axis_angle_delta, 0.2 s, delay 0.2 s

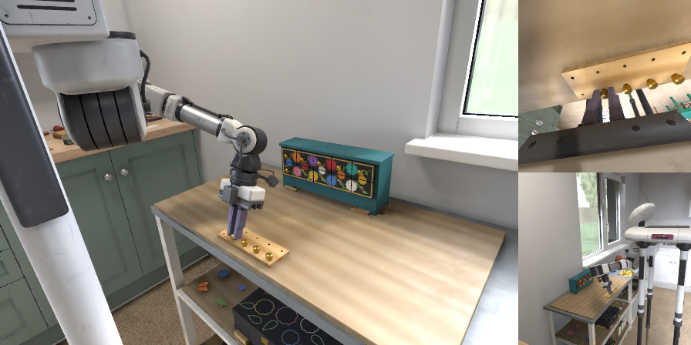R 454 4 43, -34 0 -94, 0 -100 0, 13. Base. Camera 99 -490 427, 63 69 -36, 71 -70 -8

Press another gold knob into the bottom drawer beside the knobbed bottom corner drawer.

position: 2.2 0.5 2.2; rotation: -0.01 -1.00 0.00 6.2; gripper: 0.0
base: 0.0 0.0 0.0
